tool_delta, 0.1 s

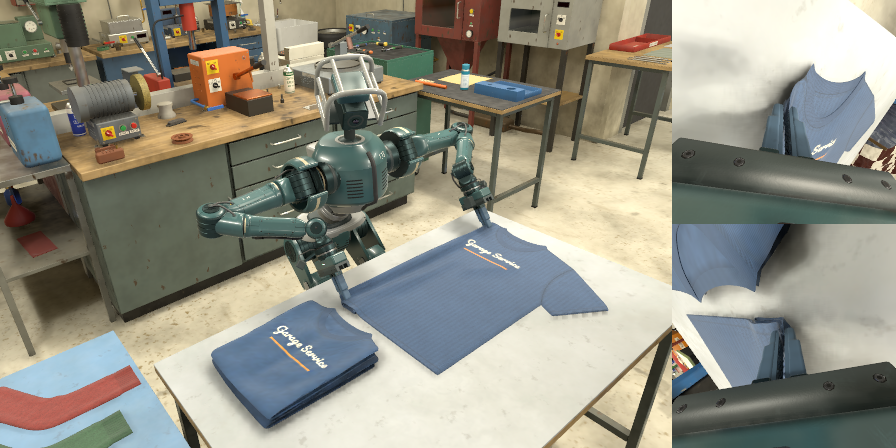R -11 899 1228, 36 81 -46, -49 59 64, 4. L 488 901 1618, 36 81 -47, 49 -59 -64, 5. Base. Camera 1724, -2 48 88, 100 4 0

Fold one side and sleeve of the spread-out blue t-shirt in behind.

R501500499499501500514 L499500499500500500513
